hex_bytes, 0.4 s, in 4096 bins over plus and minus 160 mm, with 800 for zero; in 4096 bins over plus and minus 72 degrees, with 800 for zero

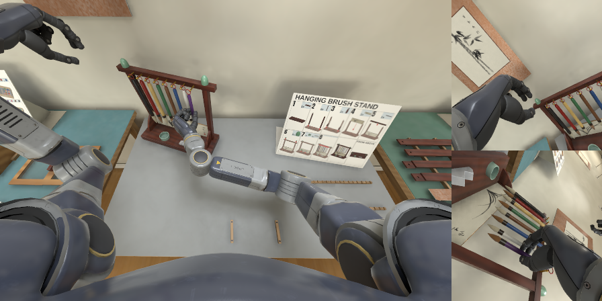R -133 424 445, 26 2 97, -96 -4 26, 8, tips 15 35 125, 24 58 126, 7 58 126, -10 41 60, -21 40 54. L -377 183 407, 10 83 55, -14 56 -82, 22, tips 15 -28 125, 24 -65 125, 6 -65 126, -10 -40 66, -22 -39 60. Base. Head 0 57. Camera 674, 0 84 54, 100 0 0

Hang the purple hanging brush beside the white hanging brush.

7FA7F980C800800800FFF80E8048018008008007F67FB7F4800800800800800800800800800800800800C4E800800800800800800800800800800800800800800800800800800800800
